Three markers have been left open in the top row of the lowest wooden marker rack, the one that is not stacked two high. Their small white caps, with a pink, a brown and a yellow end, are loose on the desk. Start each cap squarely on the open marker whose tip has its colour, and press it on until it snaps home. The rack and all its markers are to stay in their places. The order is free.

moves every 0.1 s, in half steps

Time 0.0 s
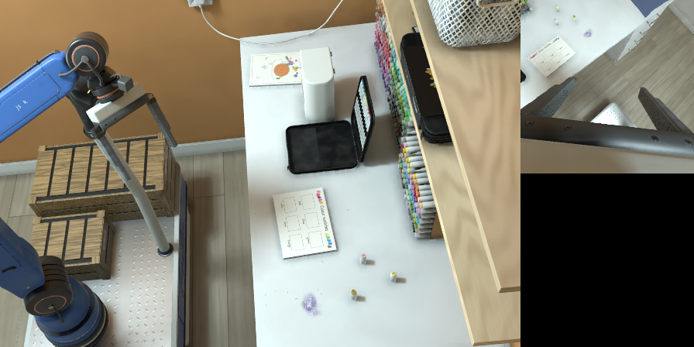C554 R409786472532585458429492431128

R500498502500500500460
R508500500502508496460
R518502499508520492460
R538506493519538483500
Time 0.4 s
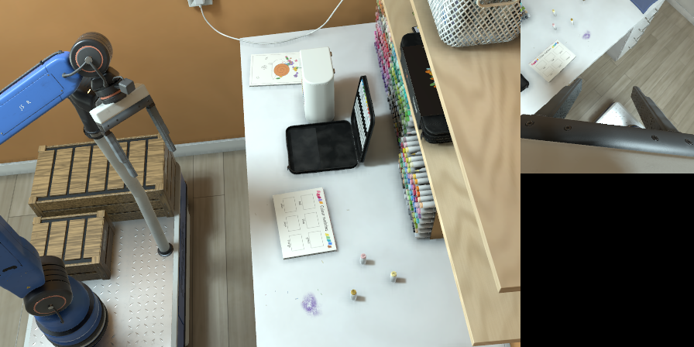C554 R411787472531586458422498438088

R556510490527558473460
R571514487533574467460
R579516485535582465470
R581518485537584463500
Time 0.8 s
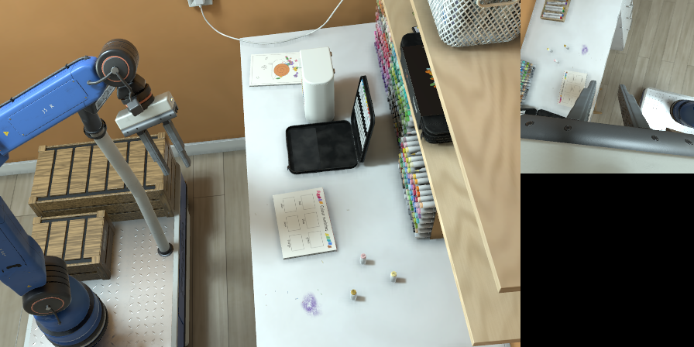C554 R426790468529588463404528491044

R579518485537584463500
R577516485537582465500
R579520485537582467500
R579524483537584469500
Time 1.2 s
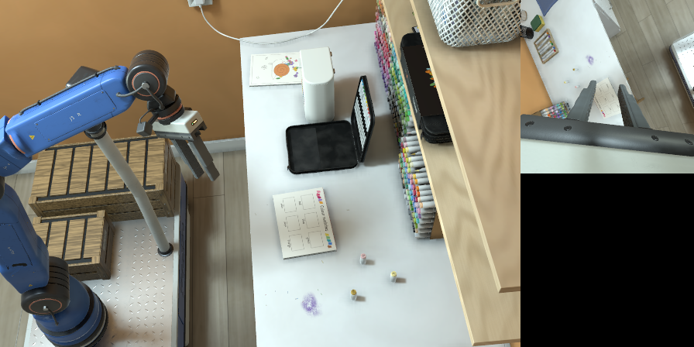C554 R445796464530591471434542562044

R579528483537584469500
R579532481537584471500
R579532481539584471500
R579534481539586473500
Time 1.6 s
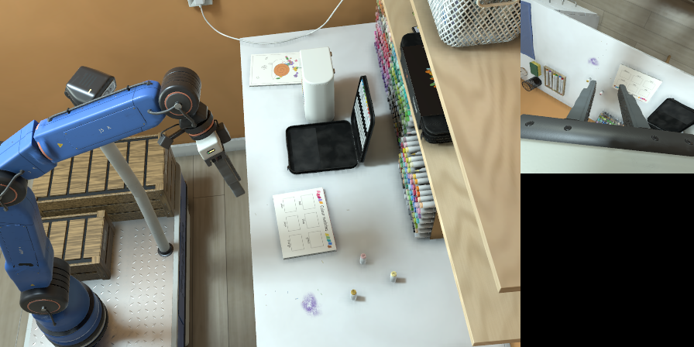C554 R462803460532592477493526596044

R577532481539586475500
R577534483539584475500
R577534481541584476500
R577536479541586478500
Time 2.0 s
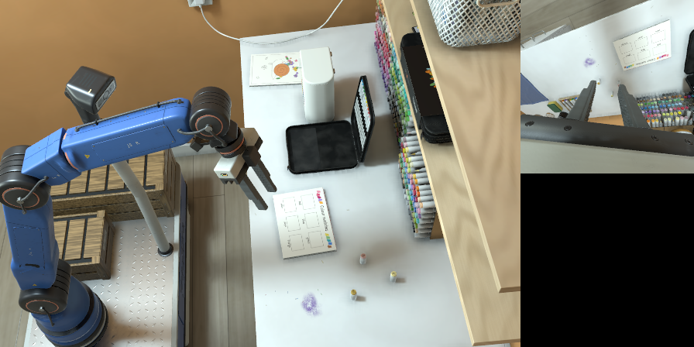C554 R477810456534593483548499588044

R577538479541586482500
R577538479543584482500
R577540479543584482500
R575540479543586484500
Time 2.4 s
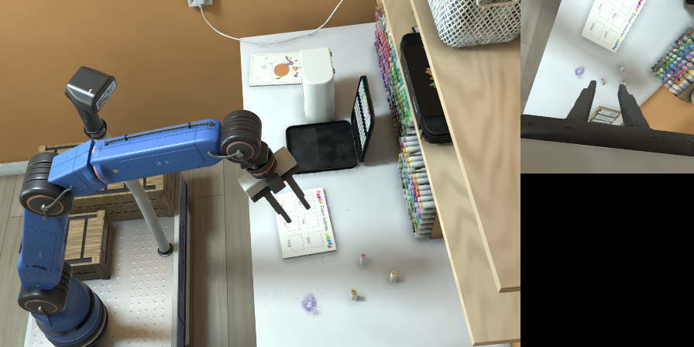C554 R494820451536593490587470538044

R577540479545586486500
R579540477545586486500
R583544473545584486500
R587548471546584488500
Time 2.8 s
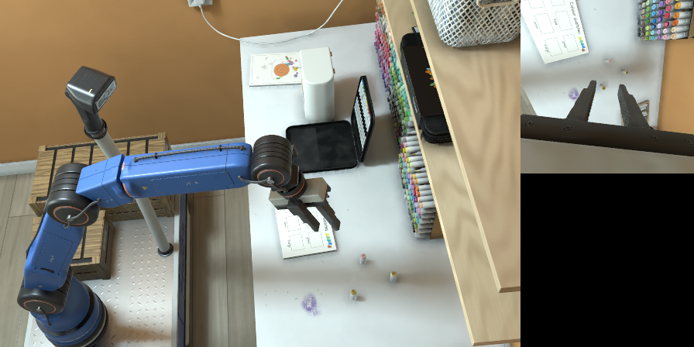C554 R512830446540592497587461469044

R593552465548586488500
R597554466548586488500
R599556464548584490500
R591558467546578492500
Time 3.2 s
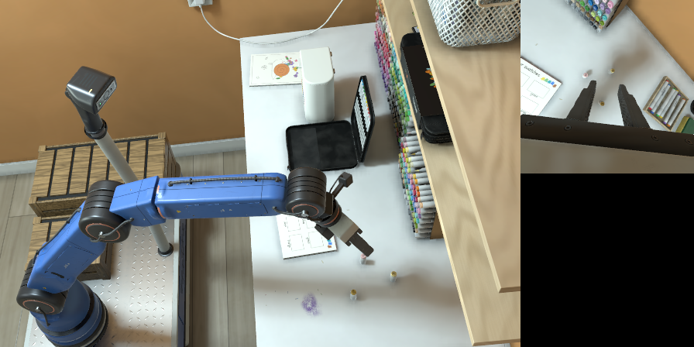C554 R533842438545589503547479414044

R579562475544570494500
R555550486534554497500
R532538495522536499500
R514520503512518498500
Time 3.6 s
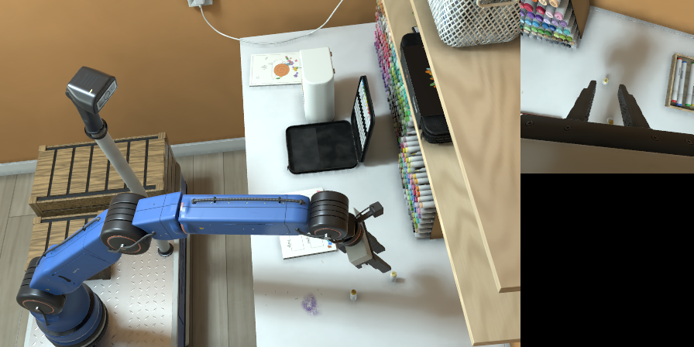C554 R543853435547588506513499401044

hold
R498496502500500500500
hold
R498496502498500500486
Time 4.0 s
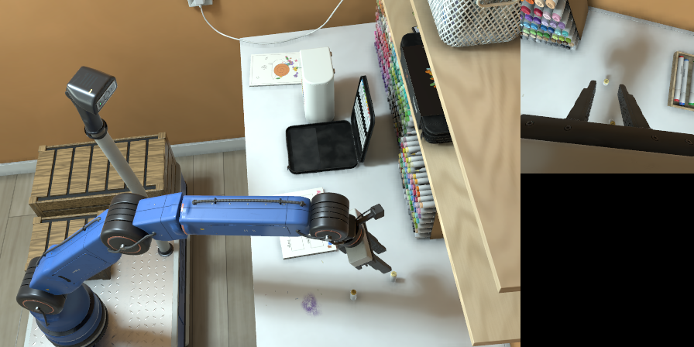C554 R543854435547588506512500401044

R504508502
R512524504
R520546505
R528562505
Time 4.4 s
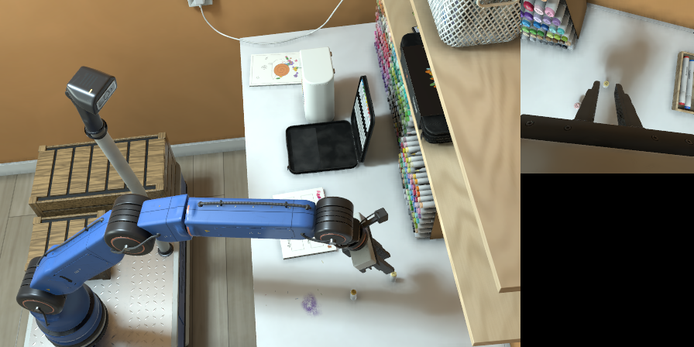C554 R547861435547588506512500401030

R528566505
R526554505
R518534505
R512522502
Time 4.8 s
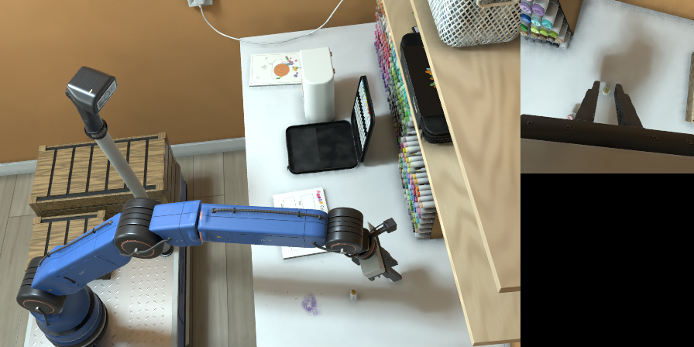C554 R552873436547588506512500401030

R506508502
hold
hold
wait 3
R498492502
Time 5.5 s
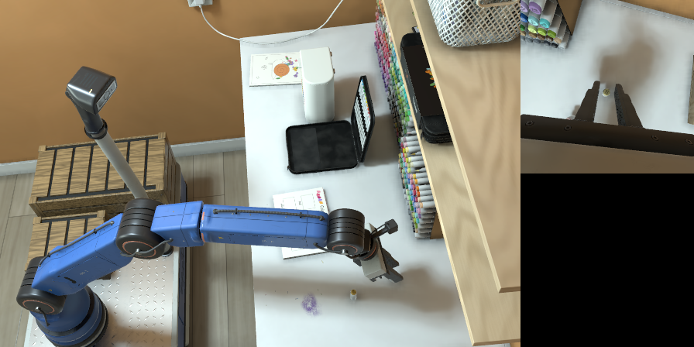C554 R553874436547588506512500401030

hold
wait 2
R498496502
R496498502
hold
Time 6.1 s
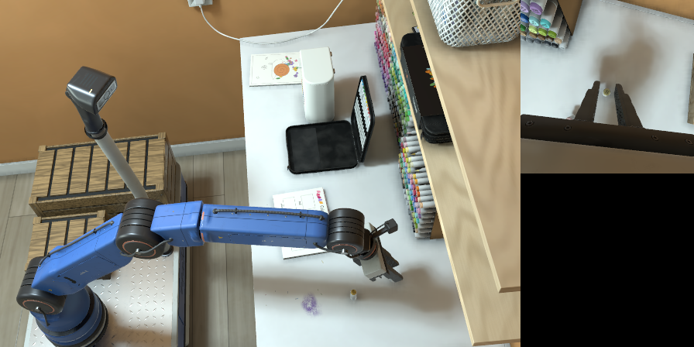C554 R552874436547588506512500401030

R498496500
hold
hold
R498496502500500500477
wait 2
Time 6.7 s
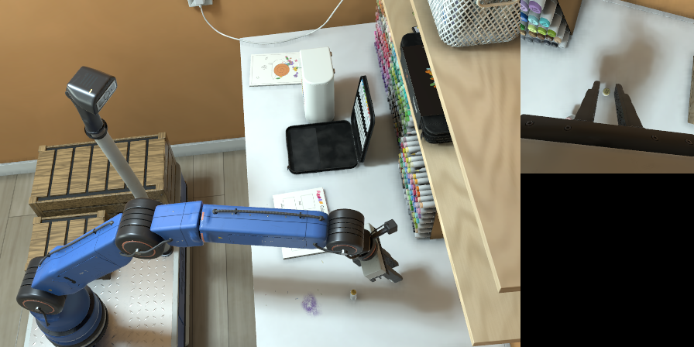C554 R552874436547588506512500401030

hold
hold
hold
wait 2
R498486502
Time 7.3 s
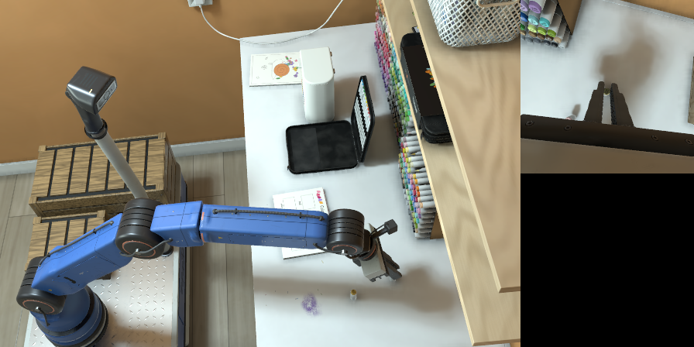C554 R552874436547588506512500401013

R498474504496498496500
R498454512484494489500
R497436522473490483500
R497424534457484474500
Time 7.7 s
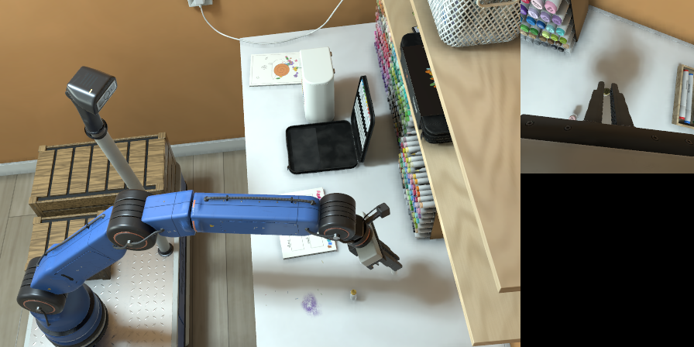C554 R552864439555584497517485403013

R496422544445476470500
R494426550441468468500
R492436550441464470500
R490450550443462472500
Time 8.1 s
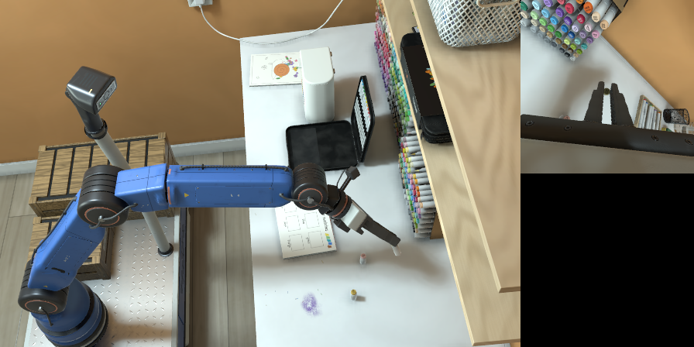C554 R551851449575563481530442424013

R488458554447460474500
R488464552449458476500
R486464554451456476500
R486466552451452476500
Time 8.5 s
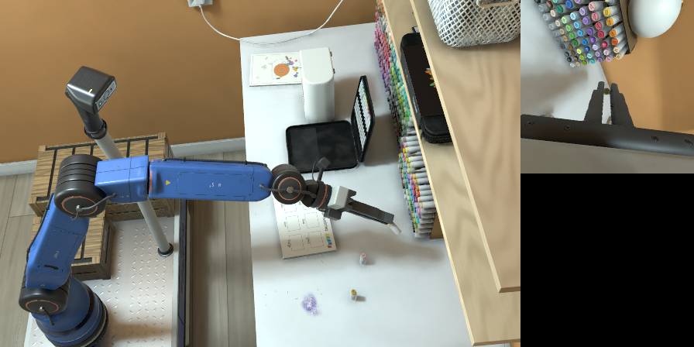C554 R549844459590542487534414462013

R488468550453450478500
R490474540463458483500
R493478530473468485500
R491482526478472489500
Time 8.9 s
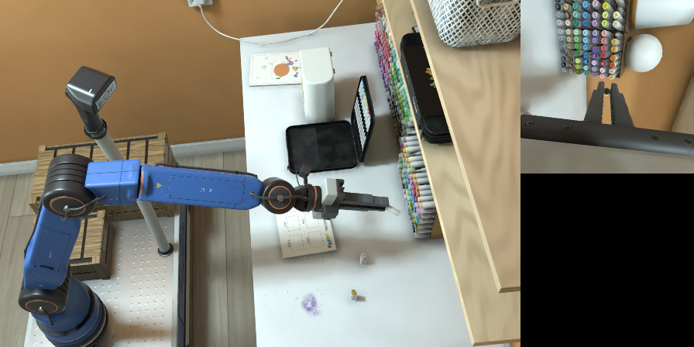C554 R547839467596528504528404495013

R491486526478474491500
R493480532472464489500
R494474542461450483500
R500480550457444480500
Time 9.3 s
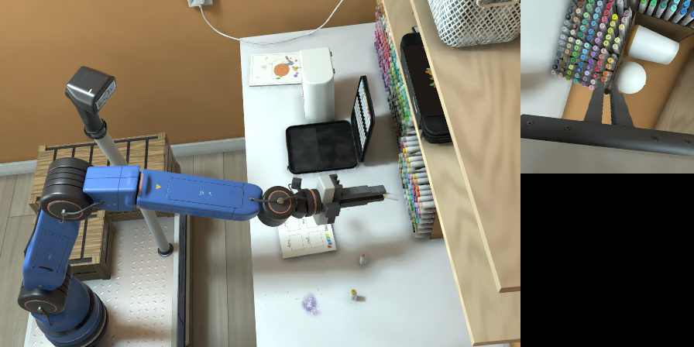C554 R546835474594522526516405525013

R510490552459446482500
R516502545468456487500
R517504533480470491500
R513502519490484496500
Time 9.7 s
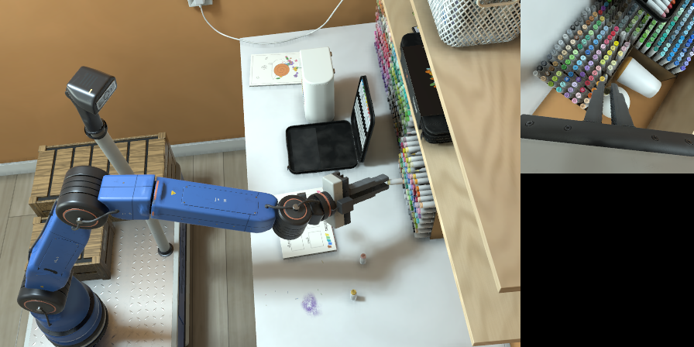C554 R550836482586522547498411546013

R506498508
R500494504498498500500
hold
hold
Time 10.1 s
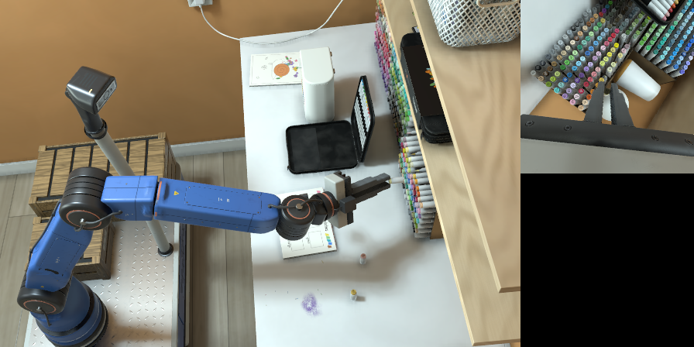C554 R550836483585523548497412547013

R498498504
R499508520500502500500
R500518540500504500500
R506526550
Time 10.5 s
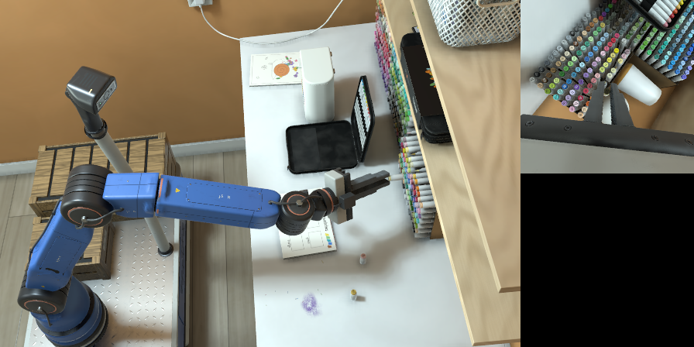C554 R551839488585523547498412547013

R510526550
R519518537
R523506521
R526500509
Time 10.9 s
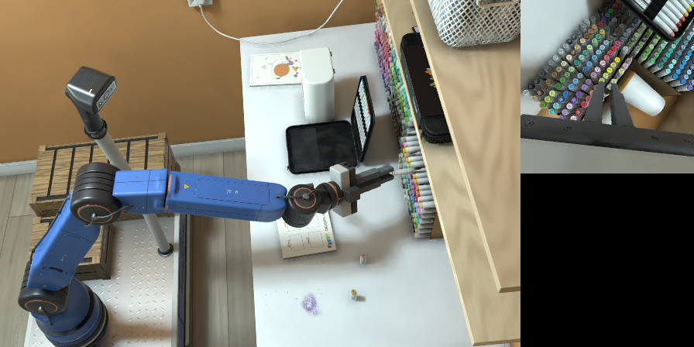C554 R555843494585523546498412547013

R528496505
R528496503
R526496501500502498500
R524494499
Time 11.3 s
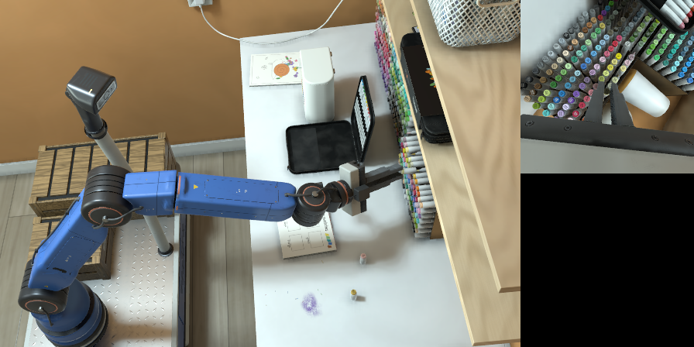C554 R561843495586523546498412547013

R524496501
R524494501
R522494501
R520496501
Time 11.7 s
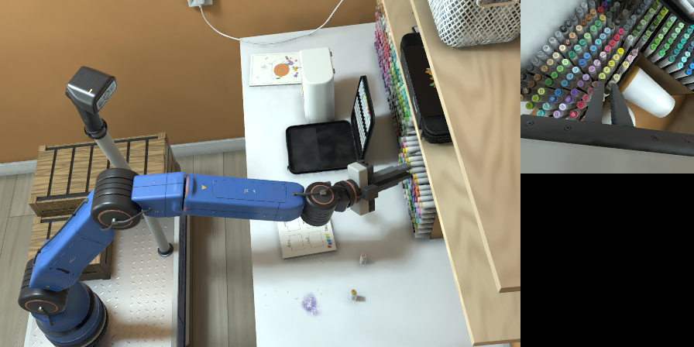C554 R566843495586523546498412547013

R516496503
R508494502
hold
R504498502
hold
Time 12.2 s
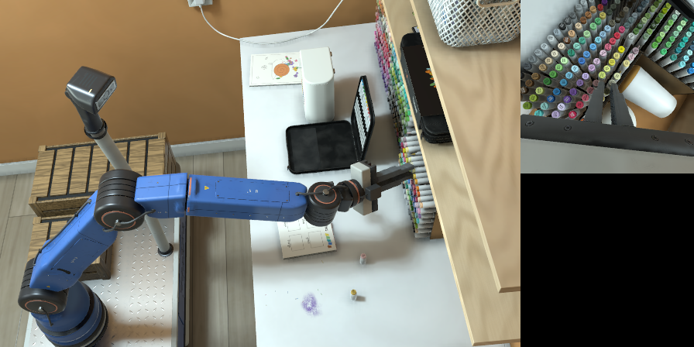C554 R568843495586523546498412547013

R502498502500500500510
R498498502500500500508
R494496502
hold
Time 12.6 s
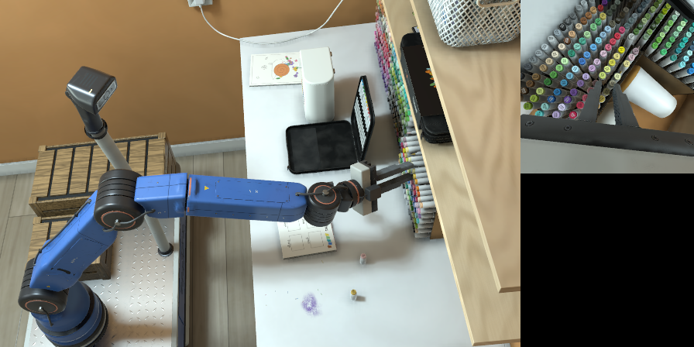C554 R567843495586523546498412547023

R494496502
R496496502
hold
hold
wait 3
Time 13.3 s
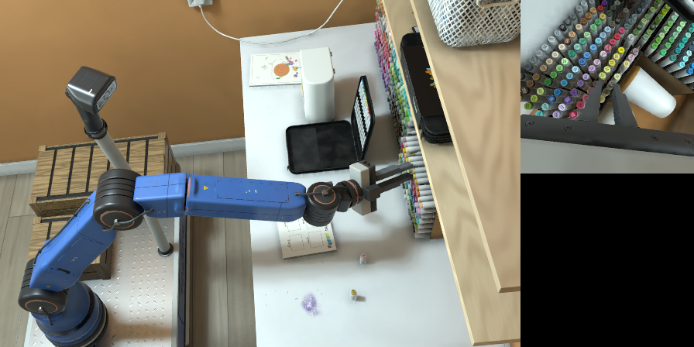C554 R567843495586523546498412547021

R490494500
R480492495502502502500
R465484481508512506500
R451480466518524509500
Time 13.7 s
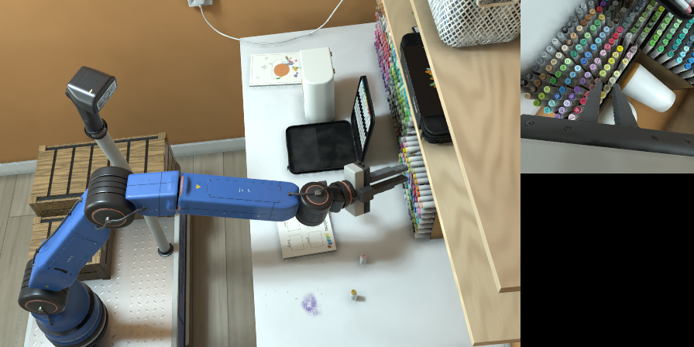C554 R562842491588523542503410543021

R440472448530538511500
R435474431539550515500
R435484423543558520500
R443498424543558522500
